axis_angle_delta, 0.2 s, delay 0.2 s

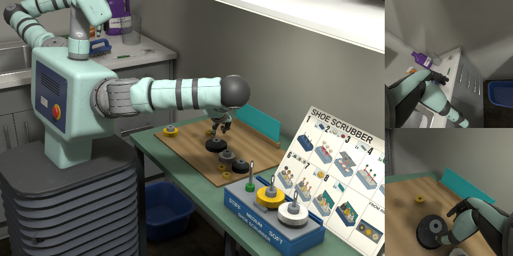R 502 -173 79, -2 29 -96, 100 4 0, 28, tips 13 11 104, 13 67 106, 5 37 62. L 380 451 343, 0 0 -100, -76 -64 0, 81, tips 13 10 103, 18 -89 104, 3 -90 105. Base. Camera -543 -1285 862, 57 69 -45, 78 -63 2

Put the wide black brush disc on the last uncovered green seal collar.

right position: 0.0 1.2 -2.8; rotation: -0.53 -0.85 -0.09 0.4; gripper: 2.8; thumb: 0.0 0.0 0.0; index: 0.0 -0.1 0.0; middle: 0.0 0.0 0.0
left position: 0.0 0.0 0.0; rotation: 1.00 0.05 -0.04 0.1
